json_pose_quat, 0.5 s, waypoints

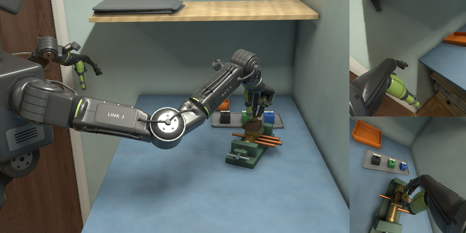R 608 -479 125, 0 0 -100, 99 11 0, 24, tips 15 27 124, 25 64 125, 6 67 125, -10 42 56, -22 42 51. L 459 179 139, 29 -19 -94, -90 -38 -20, 96, tips 15 12 123, 24 -105 124, 6 -106 125, -10 -40 67, -21 -39 59. Base. Camera -424 -1142 653, 65 64 -40, 69 -72 -3
{"right": {"position": [0.608, -0.479, 0.125], "rotation": [0.002, -0.667, -0.745, 0.000], "gripper": 0.024, "thumb": [0.015, 0.027, 0.124], "index": [0.025, 0.064, 0.125], "middle": [0.006, 0.067, 0.125], "ring": [-0.010, 0.042, 0.056], "little": [-0.022, 0.042, 0.051]}, "left": {"position": [0.459, 0.179, 0.139], "rotation": [0.003, -0.811, 0.557, -0.178], "gripper": 0.096, "thumb": [0.015, 0.012, 0.123], "index": [0.024, -0.105, 0.124], "middle": [0.006, -0.106, 0.125], "ring": [-0.010, -0.040, 0.067], "little": [-0.021, -0.039, 0.059]}, "base": [0.000, 0.000, 0.000]}

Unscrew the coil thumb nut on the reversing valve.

{"right": {"position": [0.611, -0.477, 0.120], "rotation": [0.004, -0.945, -0.328, -0.002], "gripper": 0.021, "thumb": [0.015, 0.030, 0.124], "index": [0.024, 0.065, 0.125], "middle": [0.007, 0.064, 0.126], "ring": [-0.009, 0.040, 0.066], "little": [-0.021, 0.039, 0.060]}, "left": {"position": [0.460, 0.179, 0.138], "index": [0.024, -0.106, 0.124], "middle": [0.005, -0.106, 0.125], "ring": [-0.010, -0.040, 0.066], "little": [-0.021, -0.039, 0.060]}}
